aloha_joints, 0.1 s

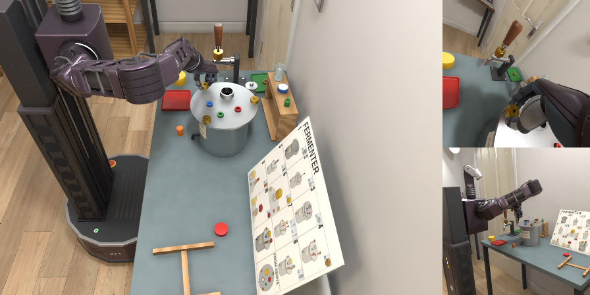R joints 121 39 -120 130 -111 44 -121, 420 -27 944, -1 -1 -100, 74 67 -1, 18, tips 12 22 104, 21 52 106, 5 54 105, -8 34 53, -18 33 47. Torso joints 585. Base. Camera 454 -961 1722, 2 65 -76, 100 -2 1
[2.111, 0.683, -2.101, 2.272, -1.931, 0.762, -2.103, 0.23, 0.012, 0.022, 0.104, 0.021, 0.052, 0.106, 0.005, 0.054, 0.105, -0.008, 0.034, 0.053, -0.018, 0.033, 0.047, 0.585, 0.000, 0.000, 0.000]

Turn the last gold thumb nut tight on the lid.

[2.096, 0.569, -2.047, 2.336, -2.064, 1.103, -1.498, 0.04, 0.014, 0.039, 0.099, 0.018, 0.040, 0.102, 0.005, 0.044, 0.102, -0.008, 0.034, 0.051, -0.018, 0.033, 0.046, 0.586, 0.000, 0.000, 0.000]
